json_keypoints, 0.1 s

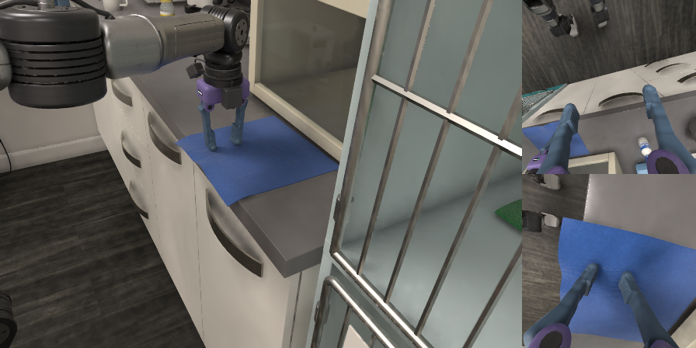R 647 -119 917, 0 0 -100, 100 0 0, 36. L 437 150 1077, 0 0 -100, 0 100 0, 100. Camera 350 -750 1322, 43 70 -57, 87 -49 5
{"right": {"points": [646.9, -119.1, 1037.2, 619.1, -119.4, 917.2, 674.7, -119.5, 917.2]}, "left": {"points": [437.3, 150.3, 1196.8, 437.3, 210.3, 1076.8, 437.6, 90.3, 1076.8]}}

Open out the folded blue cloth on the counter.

{"right": {"points": [650.7, -112.3, 1034.2, 622.8, -111.6, 914.2, 678.5, -113.6, 914.2]}, "left": {"points": [438.0, 150.7, 1196.1, 437.9, 210.7, 1076.1, 438.2, 90.7, 1076.2]}}
